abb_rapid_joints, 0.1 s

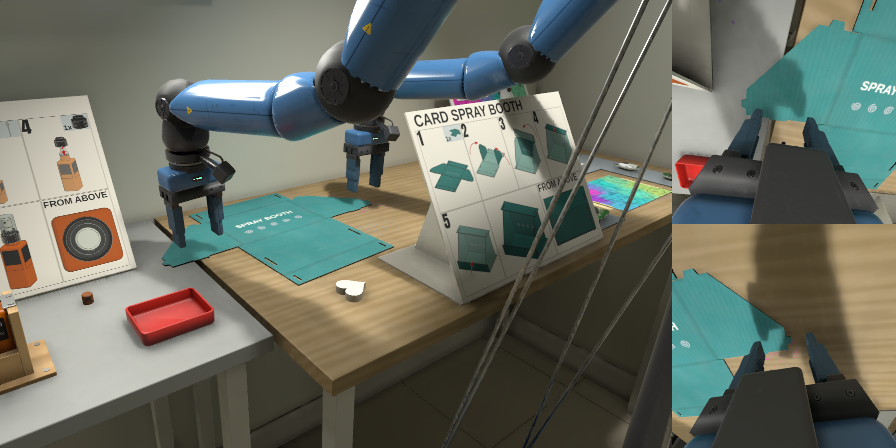R joints -13 28 55 2 -83 14, 582 -89 44, 0 4 -100, -2 -100 -4, 60. L joints 14 25 60 3 -85 -16, 571 328 45, 3 -5 -100, -2 -100 5, 60. Torso joints 777. Base. Camera -185 698 410, 68 -62 -39, -67 -74 2
T_ROB_R: MoveAbsJ [-13.1,28.4,54.9,2.4,-82.9,13.7], vmax, fine, tool0;
T_ROB_R: g_MoveTo 60.0;
T_ROB_L: MoveAbsJ [14.2,25.1,60.5,3.2,-84.7,-15.8], vmax, fine, tool0;
T_ROB_L: g_MoveTo 60.0;
Set_torso [777.5];
Set_base [0.0,0.0,0.0];

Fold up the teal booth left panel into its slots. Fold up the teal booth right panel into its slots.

T_ROB_R: MoveAbsJ [-11.4,27.7,56.3,3.3,-83.3,13.5], vmax, fine, tool0;
T_ROB_L: MoveAbsJ [16.4,26.5,58.2,3.8,-85.7,-18.9], vmax, fine, tool0;
Set_base [0.0,0.1,0.0];
